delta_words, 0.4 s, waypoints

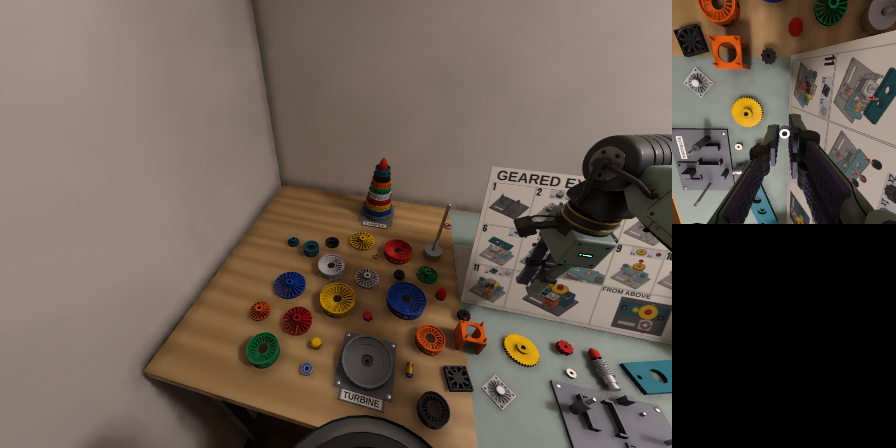R 370 401 296, 0 100 0, 24 0 97, 11. Base. Camera 522, 0 65 76, 100 0 0

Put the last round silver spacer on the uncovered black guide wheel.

R right 0 close 3 B490464500
